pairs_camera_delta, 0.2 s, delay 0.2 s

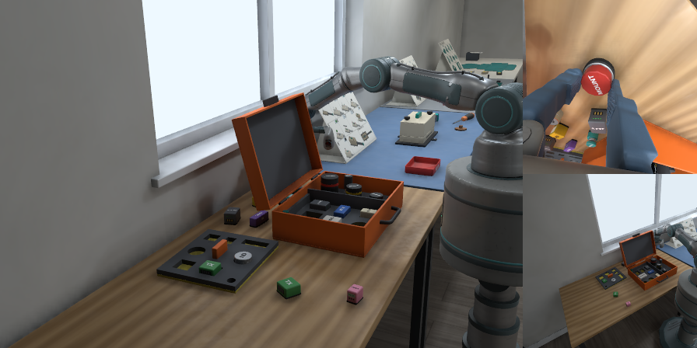R 147 5 1981, -3 100 10, 97 5 -23, 44. Base. Camera 685, -3 -95 -32

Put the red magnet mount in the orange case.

position x=+6 y=-64 z=-25 rotation rx=+0.4 ry=-3.9 rz=-1.6 grip=-9 | base forward=+0 left=+0 turn_left=+0.0
